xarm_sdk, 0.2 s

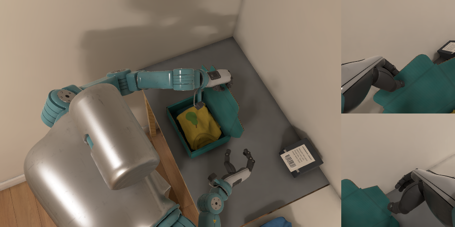R 436 -168 182, 70 67 -26, 69 -72 0, 45, tips 15 16 124, 21 76 125, 4 77 125. L 551 23 280, 32 -11 -94, -89 29 -34, 0, tips 15 -41 124, 21 -54 125, 5 -54 126. Base. Camera 15 -260 1254, 30 32 -90, 73 -69 0
right.set_servo_cartesian([436.1, -168.2, 182.3, 179.9, -75.1, 44.0])
right.set_gripper_position(401)
right.move_thumb(14.7, 16.3, 124.2)
right.move_index(21.4, 76.4, 125.4)
right.move_middle(4.3, 76.8, 125.2)
left.set_servo_cartesian([550.5, 22.7, 280.4, -160.1, -0.1, -108.0])
left.set_gripper_position(0)
left.move_thumb(15.3, -40.5, 124.1)
left.move_index(20.7, -54.1, 124.7)
left.move_middle(4.7, -53.7, 126.1)
base.move(0.0, 0.0, 0.0)

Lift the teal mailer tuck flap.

right.set_servo_cartesian([436.0, -168.2, 182.3, 180.0, -75.1, 43.9])
right.set_gripper_position(399)
right.move_thumb(14.8, 16.3, 124.2)
right.move_middle(4.4, 76.4, 125.1)
left.set_servo_cartesian([550.4, 22.6, 280.7, -160.0, -0.1, -107.9])
left.move_thumb(17.3, -52.5, 120.1)
left.move_index(20.2, -46.6, 122.1)
left.move_middle(4.7, -45.7, 122.1)
base.move(0.1, 0.0, 0.0)
